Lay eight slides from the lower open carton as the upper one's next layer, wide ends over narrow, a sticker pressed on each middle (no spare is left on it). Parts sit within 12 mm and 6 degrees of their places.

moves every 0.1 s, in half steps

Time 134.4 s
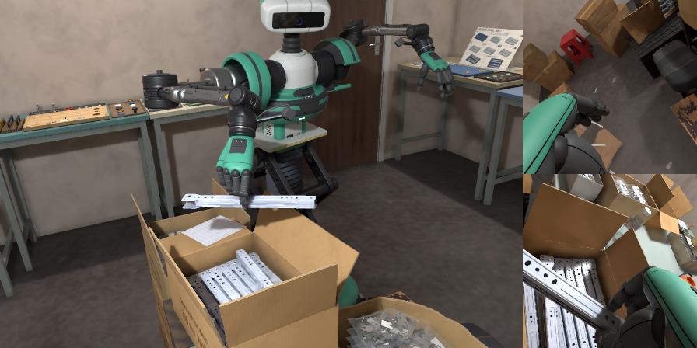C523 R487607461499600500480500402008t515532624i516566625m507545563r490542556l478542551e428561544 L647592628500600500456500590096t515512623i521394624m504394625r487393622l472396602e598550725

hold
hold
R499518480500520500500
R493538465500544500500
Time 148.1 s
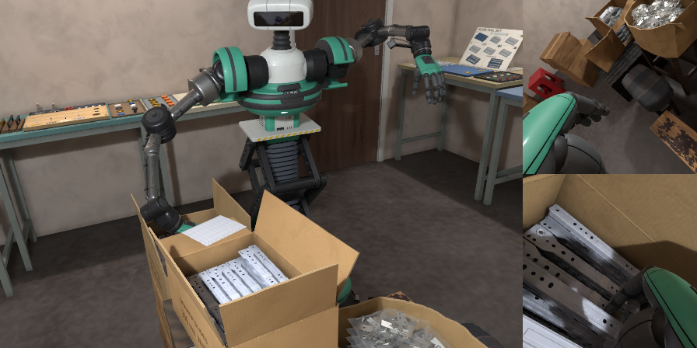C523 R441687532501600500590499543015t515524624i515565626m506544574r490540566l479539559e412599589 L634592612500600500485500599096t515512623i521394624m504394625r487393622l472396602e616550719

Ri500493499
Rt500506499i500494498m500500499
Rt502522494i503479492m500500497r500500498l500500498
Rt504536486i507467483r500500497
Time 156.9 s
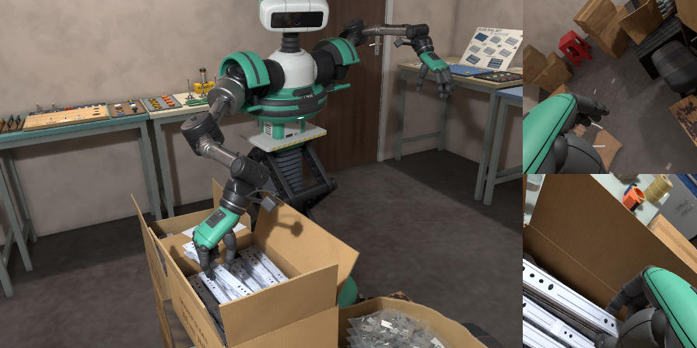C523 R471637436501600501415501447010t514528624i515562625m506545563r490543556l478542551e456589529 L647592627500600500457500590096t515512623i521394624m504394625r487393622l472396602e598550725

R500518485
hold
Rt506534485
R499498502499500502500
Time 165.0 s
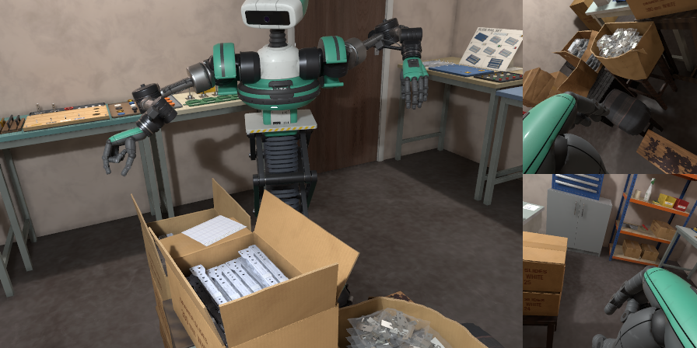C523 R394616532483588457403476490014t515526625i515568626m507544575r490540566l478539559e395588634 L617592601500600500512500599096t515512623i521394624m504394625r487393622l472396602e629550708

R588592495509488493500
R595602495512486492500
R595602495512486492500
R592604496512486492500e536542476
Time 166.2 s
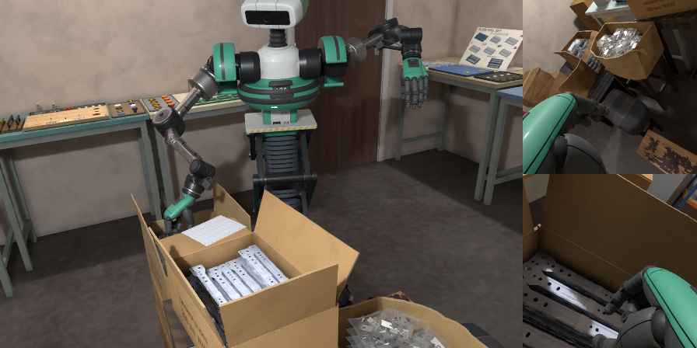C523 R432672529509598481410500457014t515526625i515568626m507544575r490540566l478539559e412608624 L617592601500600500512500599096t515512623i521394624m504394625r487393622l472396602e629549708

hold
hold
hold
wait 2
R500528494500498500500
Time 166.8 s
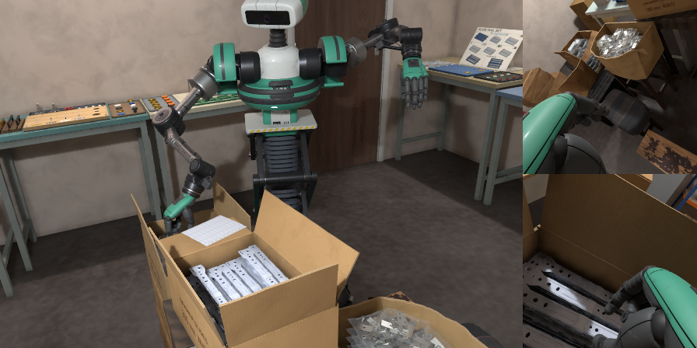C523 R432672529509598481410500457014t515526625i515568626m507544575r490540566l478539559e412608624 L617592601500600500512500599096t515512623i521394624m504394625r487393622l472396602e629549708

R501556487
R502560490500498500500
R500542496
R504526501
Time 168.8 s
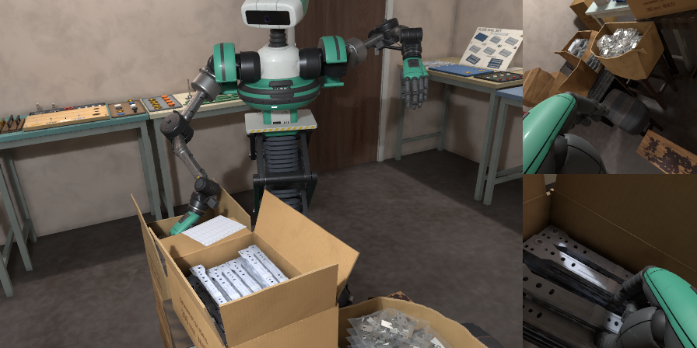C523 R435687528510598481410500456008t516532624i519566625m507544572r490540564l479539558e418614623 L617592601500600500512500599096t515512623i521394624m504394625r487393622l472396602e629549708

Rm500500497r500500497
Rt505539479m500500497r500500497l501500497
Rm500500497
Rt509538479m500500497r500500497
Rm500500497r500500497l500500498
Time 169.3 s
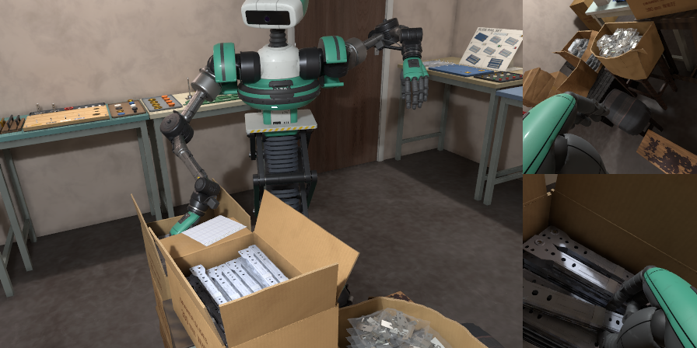C523 R435687528509598481411500455007t513533624i516566625m507544568r490540560l480539554e418614623 L617592601500600500512500599096t515512623i521394624m504394625r487393622l472396602e629549708

hold
R497488501m500500497r500501497l500501498
R497462501e481482499
R500432500500500500500t508538480m500500497l500501499
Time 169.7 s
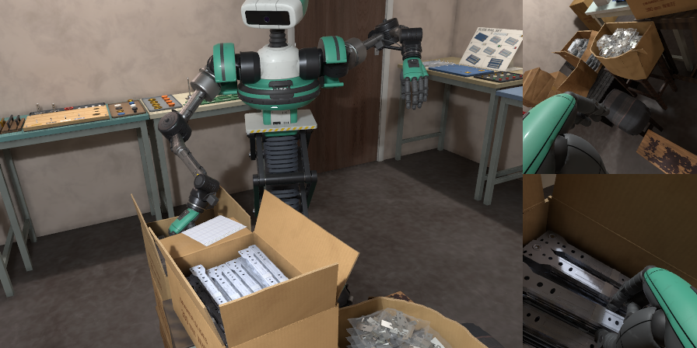C523 R435682528509598481410500456007t516533624i515566625m507544565r490541557l479540552e417613623 L617592600500600500512500599096t515512623i521394624m504394625r487393622l472396602e629550708

R504408501
R499404513m500501498r499501499l500501499
R489412532
R478432554
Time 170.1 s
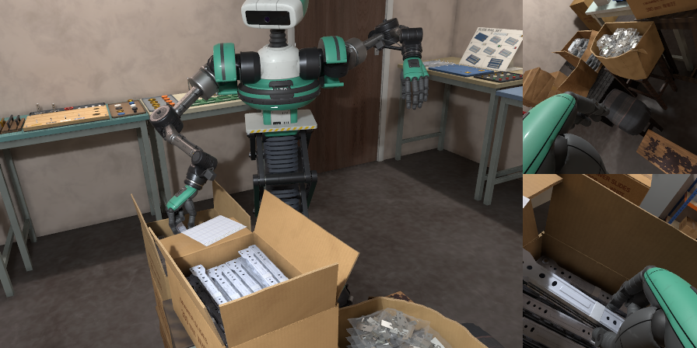C523 R434664532509598480411500455008t521533624i516566625m507545562r490542556l478541551e409607625 L617592600500600500512500599096t515512623i521394624m504394625r487393622l472396602e629550709

R466450575t502538480r500502499l500501500e437458550
R462448579e438450553
R468428569e447446546
R478404545t498536481i507463480e463448528
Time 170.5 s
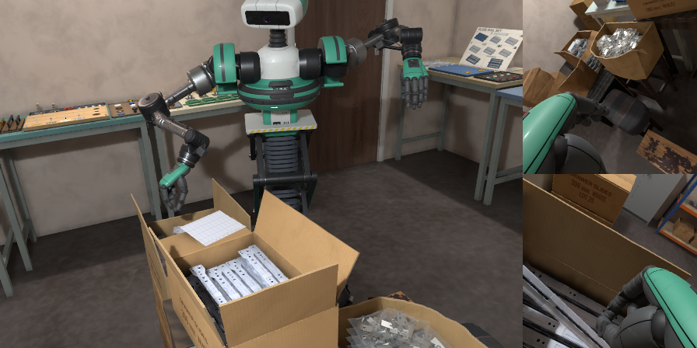C523 R428650546509598481411499455000t521545620i517552621m507545562r490543556l478542551e398597635 L617592601500600500512500599096t515512623i521394624m504394625r487393622l472396602e629550708

R487390516501502498500t499526486i505475486e479456509
R486386486503506499500t499523488i505477488e494468489
R485406472503508499500t494489505i499507504m499499512r500497510l501497509e505482476
R490452481t495500501i500498500m499498511r500497509l501497508e507496481
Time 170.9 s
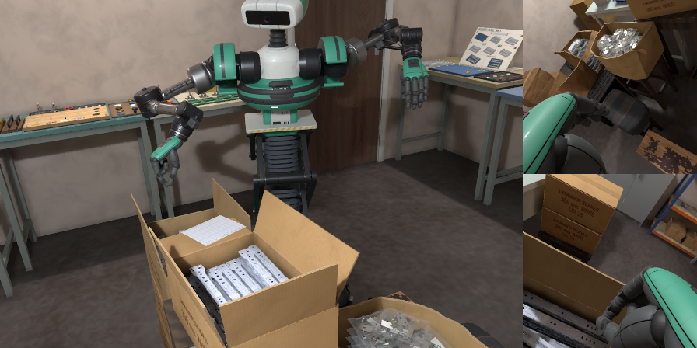C523 R425630544509598481409500459000t520543622i516555624m506543568r490541561l479540555e395590635 L617592601500600500512500599096t515512623i521394624m504394625r487393622l472396602e629550709

Rt494489504i499505503m500499507r500498505l500499504
Rt497493502m500500502r500500502l500500502
Rt498492502i499504502m500500502r500500502
R512516492501502498500t499491500i499508500
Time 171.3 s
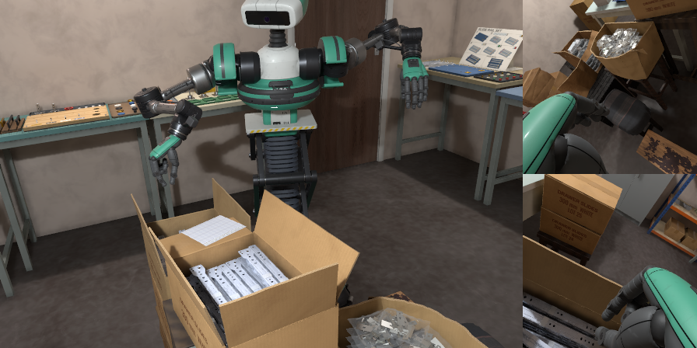C523 R425630544509598481409500459002t515535625i516559626m506543574r490540565l479539559e396590634 L617592601500600500512500599096t515512623i521394624m504394625r487393622l472396602e629550708

R528540479502506494500t500491500i500509500
R541564467504512491500t500493500i500507500
R549578459504514489500
R551588460505514487500
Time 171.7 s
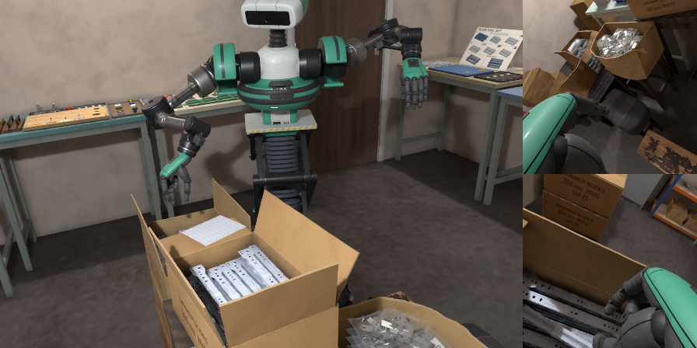C523 R434644536515598483406508467013t515527624i516567626m506543574r490540566l479539559e403599626 L617592601500600500512500599096t515512623i521394624m504394625r487393622l472396602e629550708

R545590464504512484500
R532596474505508483500
R517598483505506483500e527528492
R505598493505504483500e517522500
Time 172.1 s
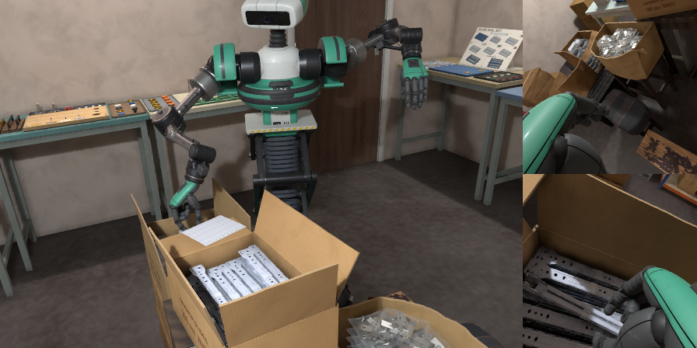C523 R440662531524596486406520473013t515527624i516567626m506543574r490540566l479539559e413607621 L617592601500600500512500599096t515512623i521394624m504394625r487393622l472396602e629550708

R497592497503502482500
R496576500502500486500
R497556501
R499530502
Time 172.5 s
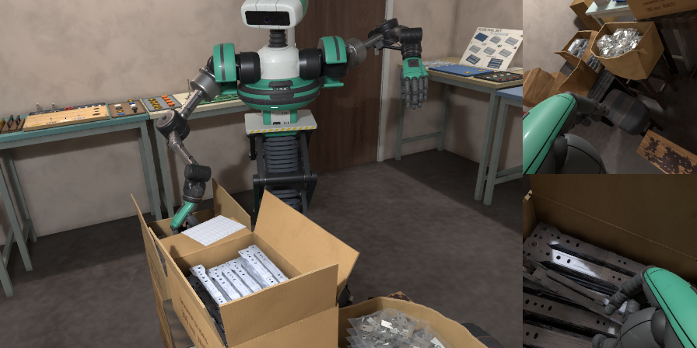C523 R440679531533593488408529474013t515527624i516567626m506543574r490540566l479539559e416611622 L617592601500600500512500599096t515512623i521394624m504394625r487393622l472396602e629550708

R499512502500500500500
hold
hold
R498502499i499502500
R496504499i499502499
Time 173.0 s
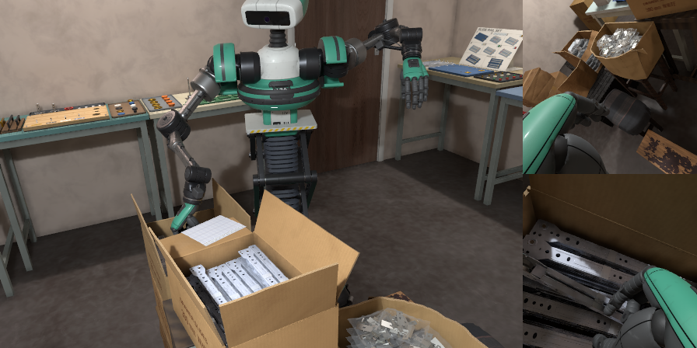C523 R440679531533593488408529474013t515527624i516566626m506543574r490540566l479539559e416611622 L617592601500600500512500599096t515512623i521394624m504394625r487393622l472396602e629550708

hold
hold
Ri499504501
Ri499505501
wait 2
R500504500i499505501
R504504501i498506502
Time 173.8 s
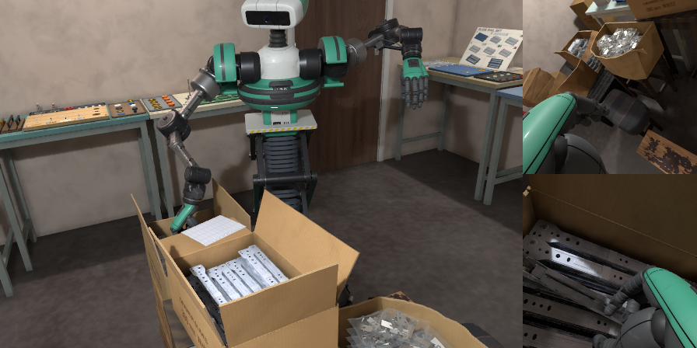C523 R440680531533593488408529474013t515526624i515565625m506543574r490540566l479539559e416612622 L617592601500600500512500599096t515512623i521394624m504394625r487393622l472396602e629550708

R507504503
R511504504i499506501
R515506506
R515508506
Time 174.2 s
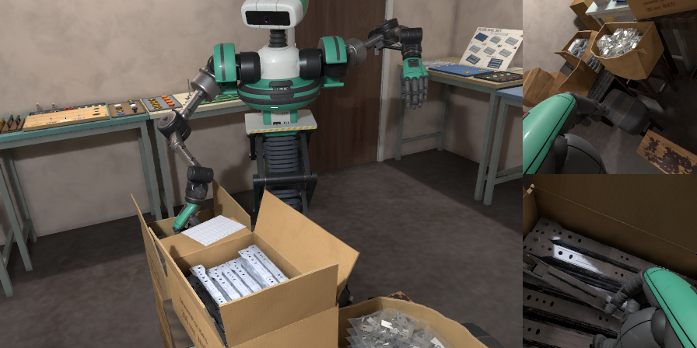C523 R442679531533594488408529474014t515526624i515568626m506543574r490540566l479539559e417612622 L617592601500600500512500599096t515512623i521394624m504394625r487393622l472396602e629550708

R515508506
R515508506
R516506504i499500500
R514504503i500497500
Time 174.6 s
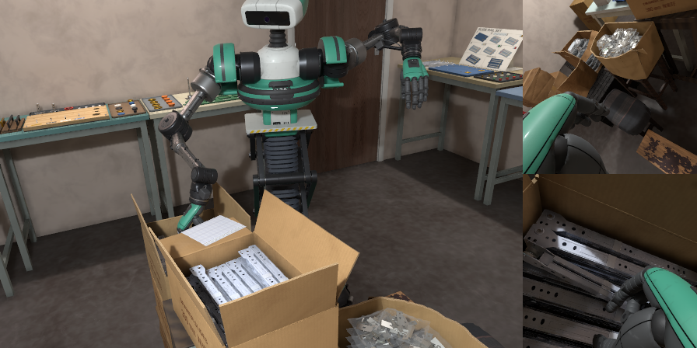C523 R445681532533593488408529474016t515526624i514571626m506543574r490540566l479539559e418613622 L617592601500600500512500599096t515512623i521394624m504394625r487393622l472396602e629550708

R514504503i501496500
R514502503
R514496503
R506476502499498502500
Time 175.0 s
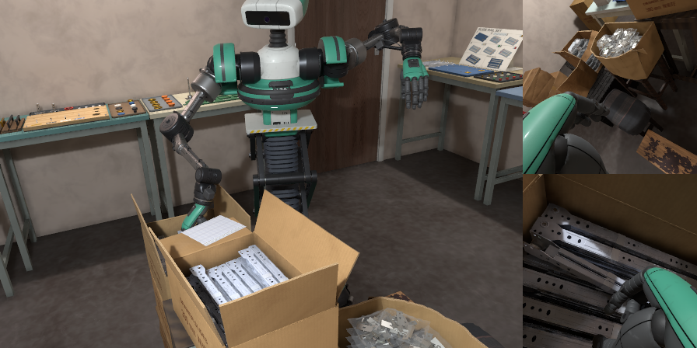C523 R448681533533593488408529474014t515526624i515568626m506543574r490540566l479539559e418614622 L617592601500600500512500599096t515512623i521394624m504394625r487393622l472396602e629550708

R494456500498496506500
R473456493496488516500
R457468489493482523500
R451478487490480526500e474478507
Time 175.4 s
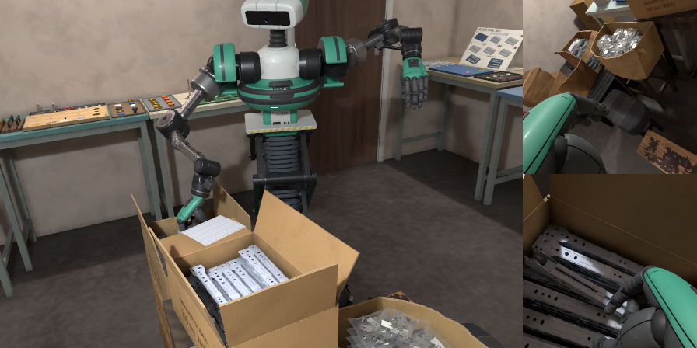C523 R443673532525596487408519466014t515526624i515568626m506543574r490540566l479539559e415611622 L617592601500600500512500599096t515512623i521394624m504394625r487393622l472396602e629550708

R457482489488480523500
R473490493494488515500
hold
hold
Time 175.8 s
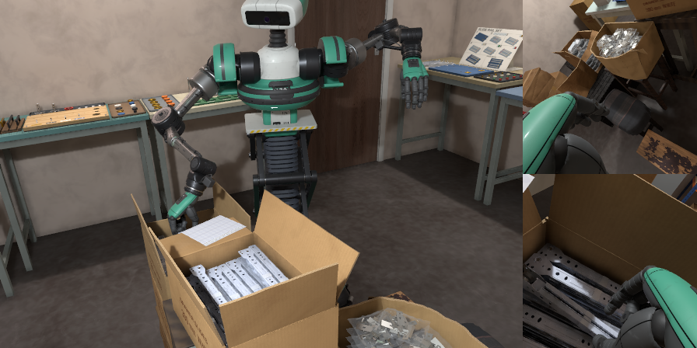C523 R436671531515598484410507457014t515526624i515568626m506543574r490540566l479539559e412608624 L617592601500600500512500599096t515512623i521394624m504394625r487393622l472396602e629550708

hold
hold
R504508501505510487500
R508518501510520474500
R511526500512522470500
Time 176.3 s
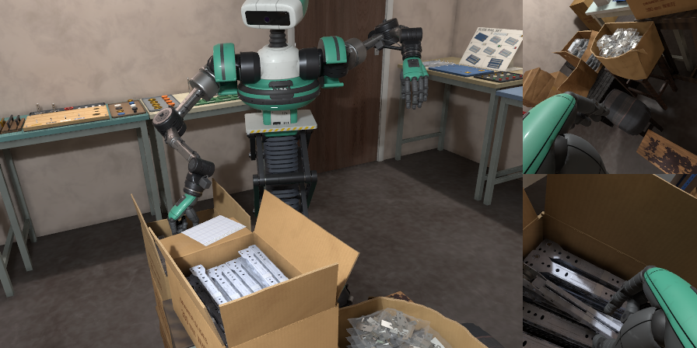C523 R437672531520597486409513461014t515526624i515568626m506543574r490540566l479539559e413609623 L617592601500600500512500599096t515512623i521394624m504394625r487393622l472396602e629550708

R511530500509520473500
R508532501504514484500 L500500500
R501528503502506494500
R500516500
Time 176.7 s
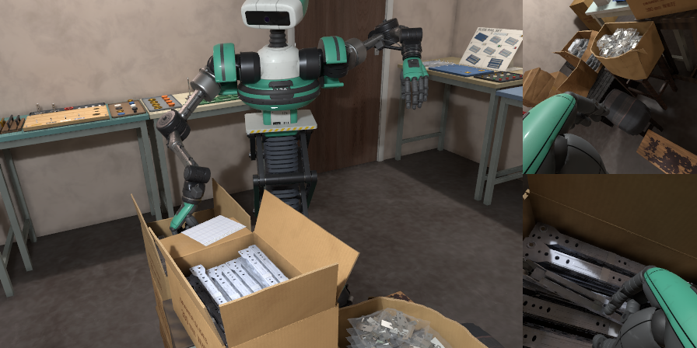C523 R440679531534593488408530474013t515526624i516566626m506543574r490540566l479539559e416611622 L617592601500600500512500599096t515512623i521394624m504394625r487393622l472396602e629550708

hold
Ri499503500
Ri499504500
hold
R497504501i499505501
R497506501i499506501
hold
Ri498507501
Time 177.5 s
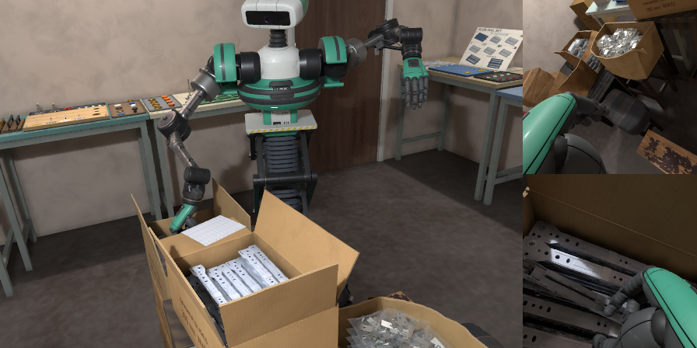C523 R440680530534593487408529474012t515526624i515565624m506543574r490540566l479539559e416612622 L617592601500600500512500599096t515512623i521394624m504394625r487393622l472396602e629550708

Ri498508501
hold
R499506502i498509502
R501506503
R505506504i498509502
R509506506i499509501
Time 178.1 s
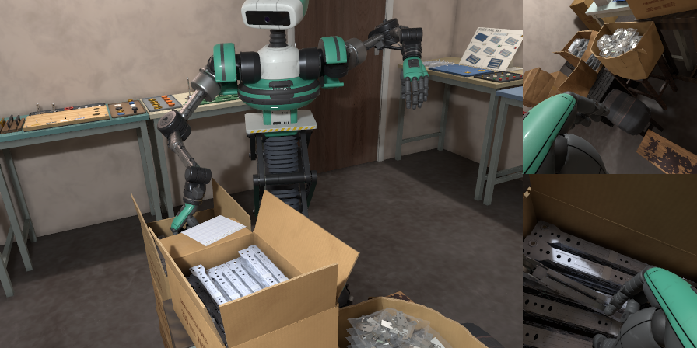C523 R440679531533593487408529474014t515526624i515567626m506543574r490540566l479539559e416612622 L617592601500600500512500599096t515512623i521394624m504394625r487393622l472396602e629550708

R510506506
R510506506i499508501
R511506504i499506501
hold
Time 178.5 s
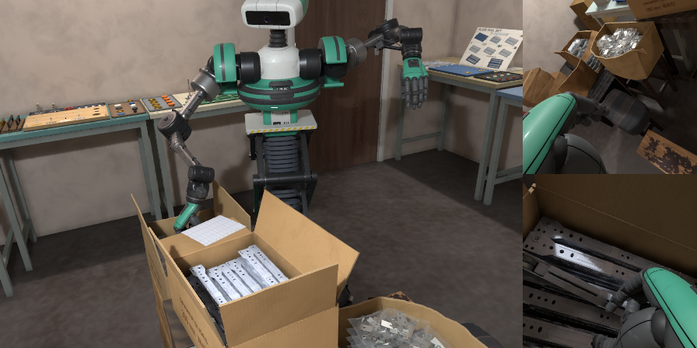C523 R443679531533593487408529474015t515526624i515570626m506543574r490540566l479539559e417612622 L617592601500600500512500599096t515512623i521394624m504394625r487393622l472396602e629550708

Ri499504500
Ri499503500
hold
R501506503i499502501
R505506504
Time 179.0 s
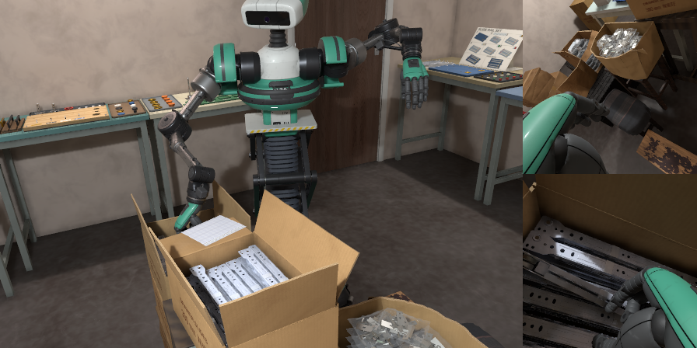C523 R443679532533593487408529474015t515526624i515570626m506543574r490540566l479539559e417612622 L617592601500600500512500599096t515512623i521394624m504394625r487393622l472396602e629550708

R507506503i499502500
R510504502i500499500
R509502504i501497499
R511502504i501496499
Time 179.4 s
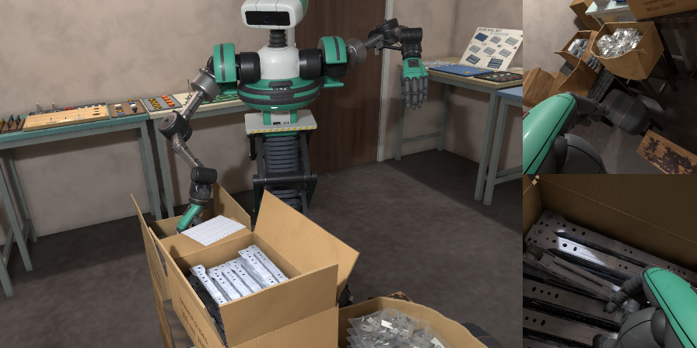C523 R445681532534593488408530474015t515526624i515570626m506543574r490540566l479539559e418613622 L617592601500600500512500599096t515512623i521394624m504394625r487393622l472396602e629550708

R509502504
hold
hold
hold
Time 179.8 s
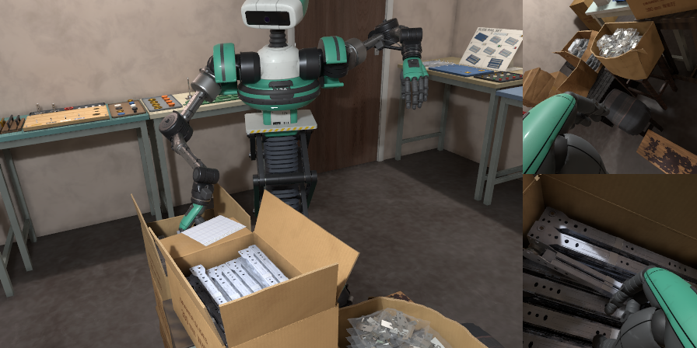C523 R446681533534593488408530474014t515526624i515568625m506543574r490540566l479539559e418613622 L617592601500600500512500599096t515512623i521394624m504394625r487393622l472396602e629550708

R488482497498500506500
R475470492497498512500
R458476485494498519500e490482494
R447494483492498525500
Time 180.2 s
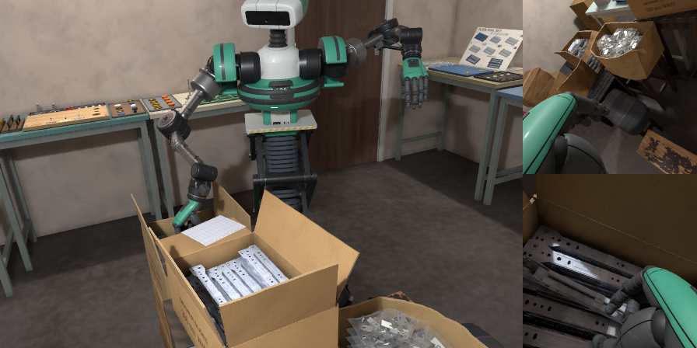C523 R439677530524596485406519472014t515526624i515568625m506543574r490540566l479539559e416611622 L617592601500600500512500599096t515512623i521394624m504394625r487393622l472396602e629550708

R440504482491498529500
R448512485492498525500
R468520489496498516500
R489524496
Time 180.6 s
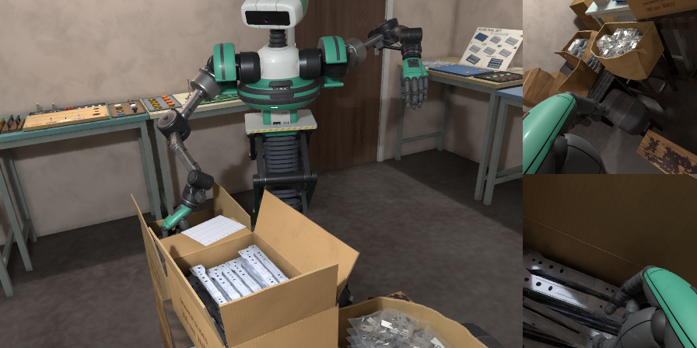C523 R430680528510598482405504470014t515526624i515568625m506543574r490540566l479539559e417611621 L617592601500600500512500599096t515512623i521394624m504394625r487393622l472396602e629550708

R498516499499500502500
hold
hold
hold
R506506502
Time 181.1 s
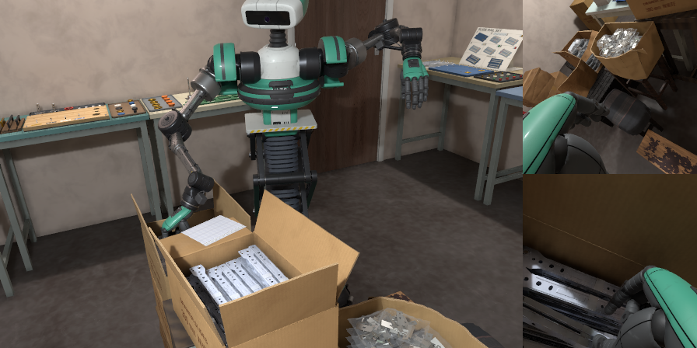C523 R430681528510598481405504470014t515526624i515568625m506543574r490540566l479539559e417611621 L617592601500600500512500599096t515512623i521394624m504394625r487393622l472396602e629550708

R509506504
R513506505
R515504506
R517506507500500500500t499496500
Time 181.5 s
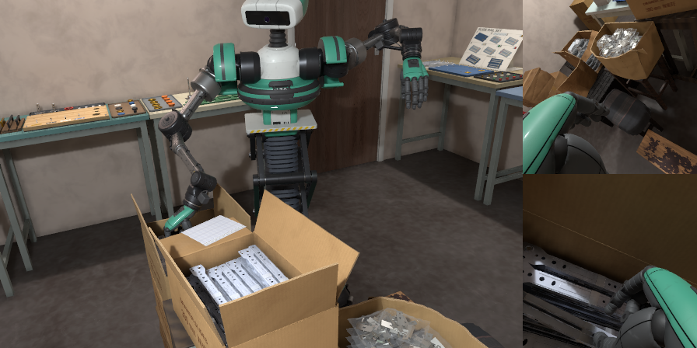C523 R432681528510598481405504470011t515529624i515568625m506543574r490540566l479539559e418612621 L617592601500600500512500599096t515512623i521394624m504394625r487393622l472396602e629550708

R517506507t499496501
R511504504t499496501
hold
Rt500501500
hold
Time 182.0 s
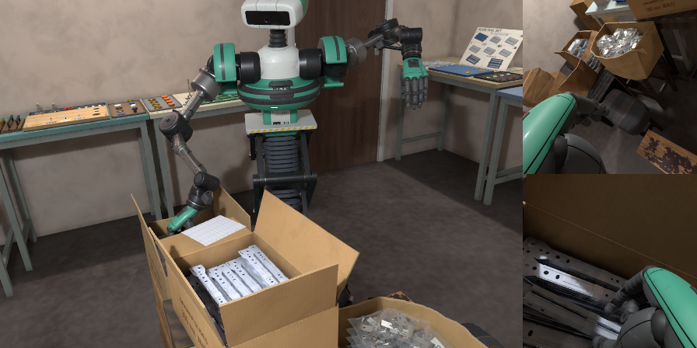C523 R434682529510598481405504470015t515525625i515568625m506543574r490540566l479539559e418612621 L617592601500600500512500599096t515512623i521394624m504394625r487393622l472396602e629550708

R500498500501500498500
R498494499503500493500
R496492499504500484500
R496494499506500481500
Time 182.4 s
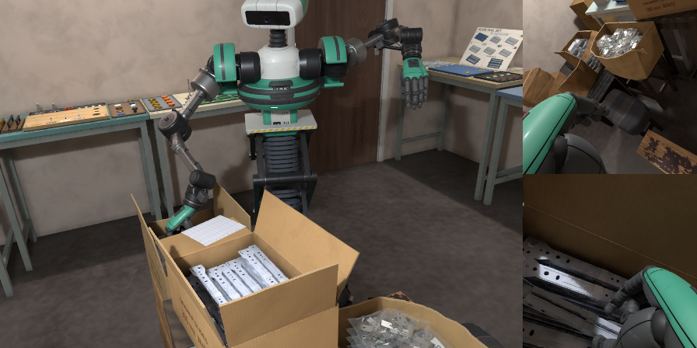C523 R433680529517597483405511470014t515526625i515568625m506543574r490540566l479539559e417612621 L617592601500600500512500599096t515512623i521394624m504394625r487393622l472396602e629550708

R496498499506500479500
R496506499506500481500
R498514499504500484500
R502512501
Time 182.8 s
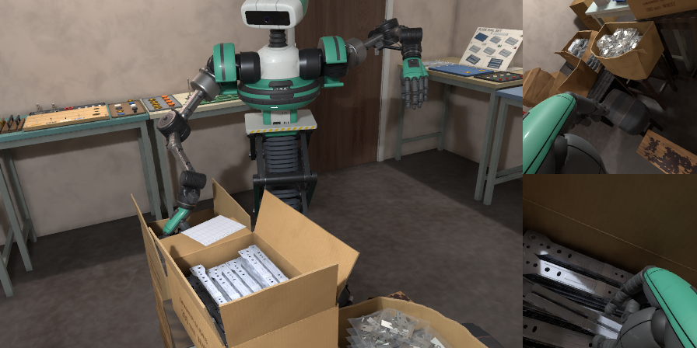C523 R433682529529595487407524471014t515526625i515568625m506543574r490540566l479539559e416611622 L617592601500600500512500599096t515512623i521394624m504394625r487393622l472396602e629550708

R507504503
R511496504
R513492505
R516490504e497494497
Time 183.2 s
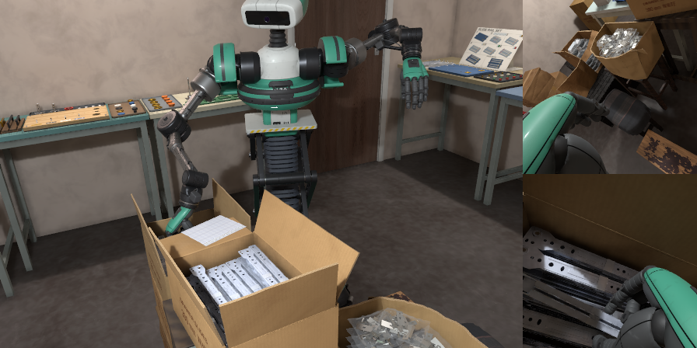C523 R436681530529595487407524471015t515526625i515568625m506543574r490540566l479539559e416612622 L617592601500600500512500599096t515512623i521394624m504394625r487393622l472396602e629550708

R516490504
R517492505
R520496508
R520498508
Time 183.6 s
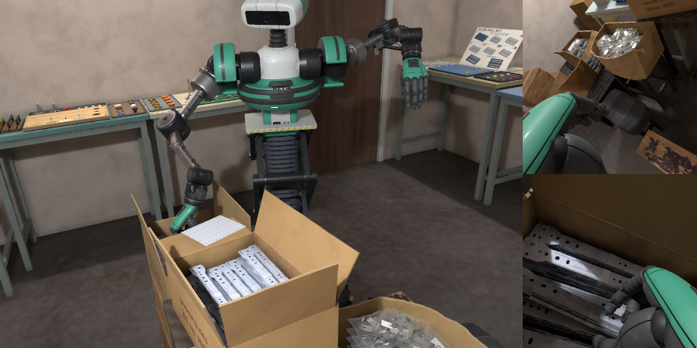C523 R440680531529595487407524471014t515526625i515568625m506543574r490540566l479539559e416611622 L617592601500600500512500599096t515512623i521394624m504394625r487393622l472396602e629550708

R519500506
R512500503
hold
hold
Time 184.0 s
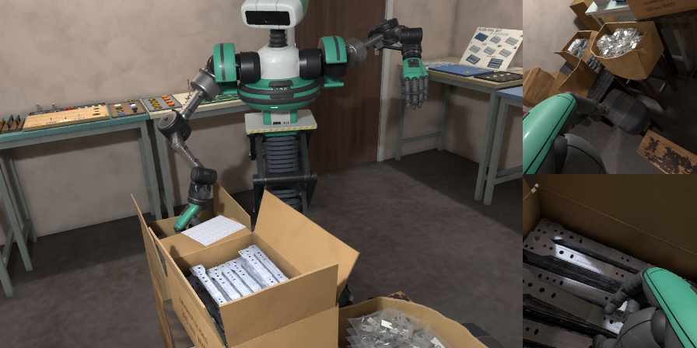C523 R442680531529595487407524471014t515526625i515568625m506543574r490540566l479539559e417612622 L617592601500600500512500599096t515512623i521394624m504394625r487393622l472396602e629550708

R494500500499496508500
R490502498495492517500
R490508498493494517500
R494518500495496513500
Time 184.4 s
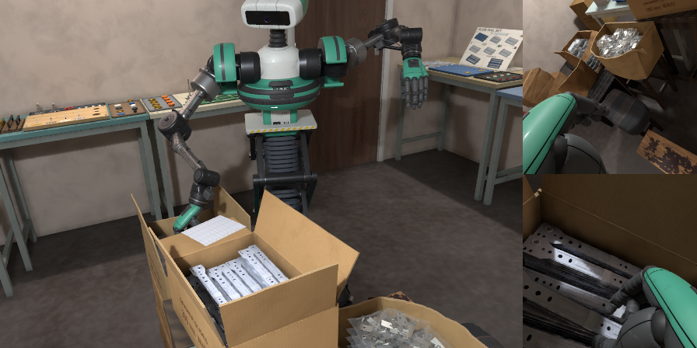C523 R440682531520597485407514467014t515526625i515568625m506543574r490540566l479539559e417612622 L617592601500600500512500599096t515512623i521394624m504394625r487393622l472396602e629550708

R494524500496498511500
R492524499496498509500
R490518498496500509500
R486512497496500511500
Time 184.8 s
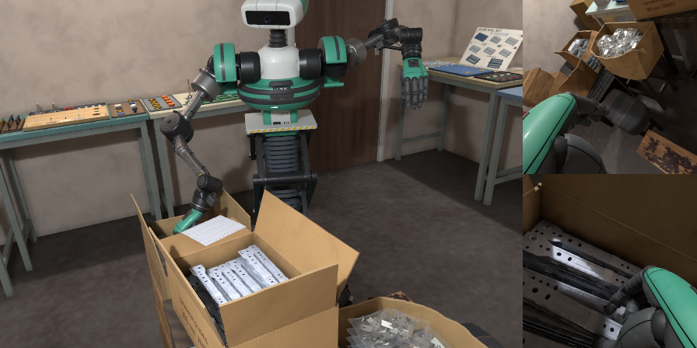C523 R438686531513598482406506466016t515525625i515568625m506543574r490540566l479539559e419614622 L617592601500600500512500599096t515512623i521394624m504394625r487393622l472396602e629550708

R488510497
Rt501502499
hold
Rt501503499
Rt500503500
hold
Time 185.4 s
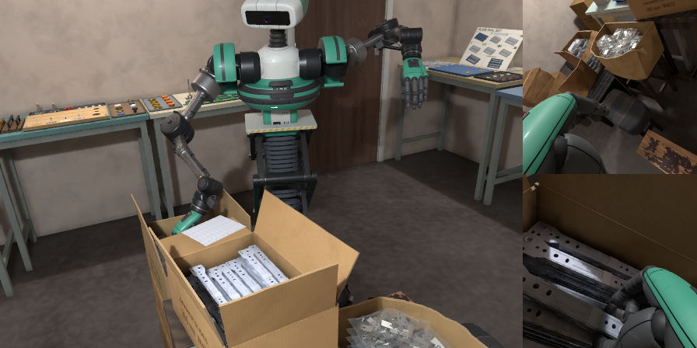C523 R437687530511598481406504466014t515526624i515567625m506543574r490540566l479539559e419614622 L617592601500600500512500599096t515512623i521394624m504394625r487393622l472396602e629550708

Rt499500500
Rt500499500i500496500
hold
Rt500499500
Ri500496500
Rt500501500i499500500
Rt501516496i502487496m500500499r500500499l500500499
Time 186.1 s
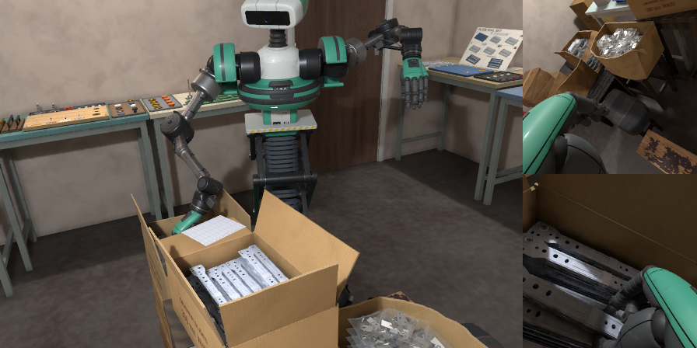C523 R437687530511598481406504466014t515525624i515564626m506543574r490540566l479539559e419614622 L617592601500600500512500599096t515512623i521394624m504394625r487393622l472396602e629550708

Rt503531489i505472488m500500497r500500497l500500497
Rt505541481i508462479l501500497
Rt504534486i506467484m500500497r500500497
Rt503526491i505475489m500500497r500500497l501501498
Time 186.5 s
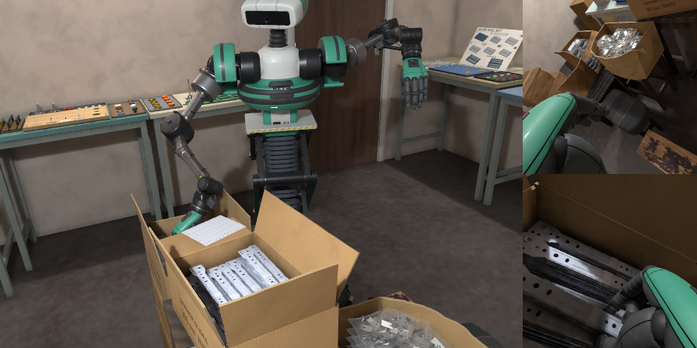C523 R437687530511598481406504466009t515529624i516562625m506543571r490540563l479539557e419614622 L617592601500600500512500599096t515512623i521394624m504394625r487393622l472396602e629550708

Rt502518495i503483494m500500497l501501498
Rm500500497r500500497l500500498
R500496500m500500497r500500497l500500498
R500474500
